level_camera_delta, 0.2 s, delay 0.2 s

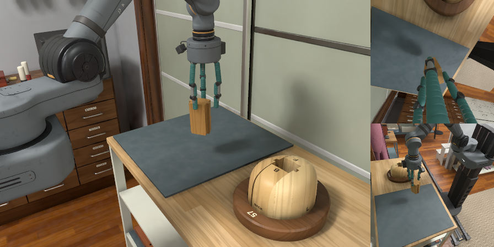R 43 399 962, 0 100 1, 7 1 -100, 59. Base. Camera 612, -2 44 90, 100 5 0

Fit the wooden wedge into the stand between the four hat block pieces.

R567471413500517501491
